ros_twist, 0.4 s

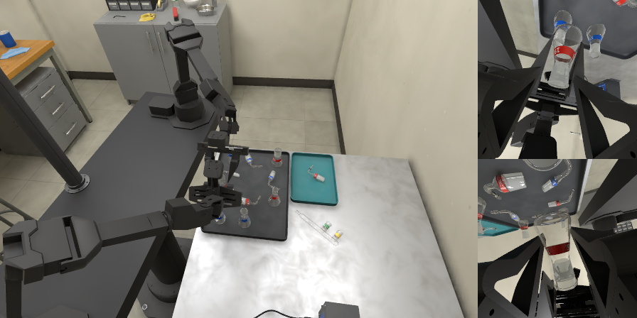R 352 46 130, -7 83 -55, -100 -8 0, 35. L 352 40 174, 4 -67 -74, 100 8 -2, 45. Camera 566 -437 819, -21 64 -74, 97 25 -5

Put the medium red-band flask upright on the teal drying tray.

right_twist: {linear: {x: 0.000, y: 0.000, z: 0.000}, angular: {x: 0.00, y: 0.00, z: 0.00}}
right_gripper: {position: 0.029}
left_twist: {linear: {x: 0.000, y: -0.002, z: 0.001}, angular: {x: -0.01, y: 0.00, z: 0.00}}
left_gripper: {position: 0.017}
